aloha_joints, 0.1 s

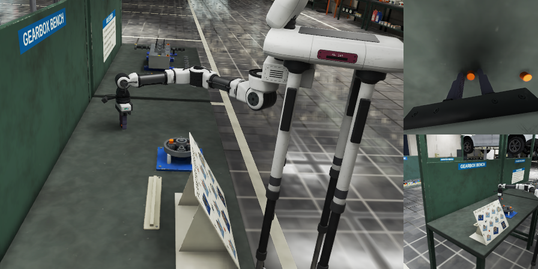R joints 30 91 -95 65 -87 86 -7, 883 27 12, 0 0 -100, 67 -74 0, 31. Torso joints 634. Base. Camera 76 1652 786, 22 -89 -41, -96 -27 7
[0.527, 1.590, -1.657, 1.141, -1.517, 1.501, -0.123, 0.29, 0.634, 0.000, 0.000, 0.000]

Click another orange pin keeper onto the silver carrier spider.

[0.522, 1.589, -1.663, 1.137, -1.521, 1.502, -0.130, 0.29, 0.634, 0.000, 0.000, 0.000]
